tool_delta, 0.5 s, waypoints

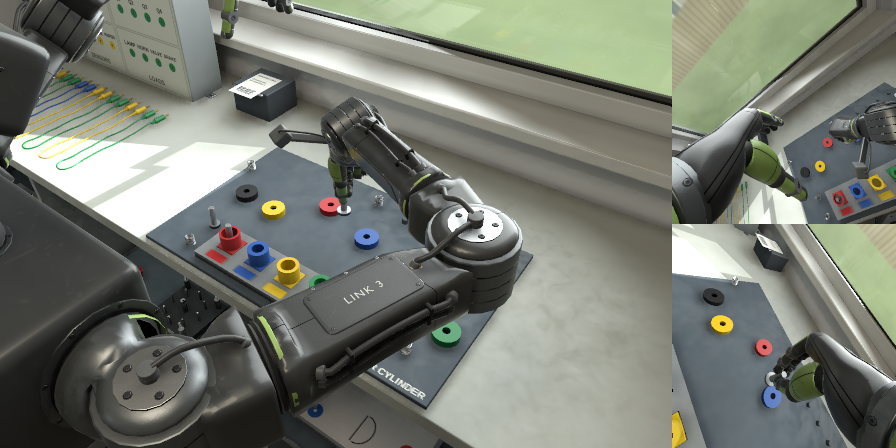R -2 594 779, 0 100 0, 4 0 100, 3, tips 15 36 124, 24 53 125, 6 56 125, -10 41 57, -22 41 52. L -117 283 785, 0 100 0, -61 0 -79, 96, tips 15 12 123, 21 -106 124, 4 -106 125, -13 -107 122, -28 -104 102. Base. Camera 709, -2 65 76, 100 2 0

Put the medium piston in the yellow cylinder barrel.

R569407493501500500497t501510497i499495498m500494497r500501499l500500500 L500500500 B500500500
